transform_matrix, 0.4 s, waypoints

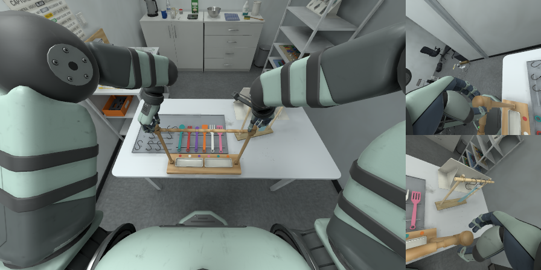R 458 -203 389, -11 14 -98, 57 -80 -18, 43, tips 12 11 105, 20 67 105, 6 67 106, -9 34 55. L 462 192 390, 13 -11 -99, 77 -62 17, 22, tips 14 -22 105, 20 -56 106, 5 -57 106, -8 -34 51. Base. Head 0 55. Camera 127 0 807, 57 0 -82, 0 -100 0
right matrix: 0.813 0.570 -0.113 0.458 0.581 -0.802 0.135 -0.203 -0.014 -0.176 -0.984 0.389; gripper: 0.043; thumb: 0.012 0.011 0.105; index: 0.020 0.067 0.105; middle: 0.006 0.067 0.106; ring: -0.009 0.034 0.055
left matrix: 0.629 0.766 0.134 0.462 0.777 -0.620 -0.109 0.192 0.000 0.172 -0.985 0.390; gripper: 0.022; thumb: 0.014 -0.022 0.105; index: 0.020 -0.056 0.106; middle: 0.005 -0.057 0.106; ring: -0.008 -0.034 0.051
base: 0.000 0.000 0.000
head: 0.002 0.960

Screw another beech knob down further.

right matrix: 0.079 0.980 -0.182 0.457 0.997 -0.078 0.011 -0.201 -0.004 -0.183 -0.983 0.389; gripper: 0.044; middle: 0.005 0.068 0.105; ring: -0.009 0.034 0.054
left matrix: 1.000 -0.015 -0.002 0.463 -0.015 -0.985 -0.174 0.192 0.001 0.174 -0.985 0.391; gripper: 0.007; thumb: 0.013 -0.033 0.102; index: 0.019 -0.051 0.105; middle: 0.005 -0.051 0.104; ring: -0.008 -0.035 0.048
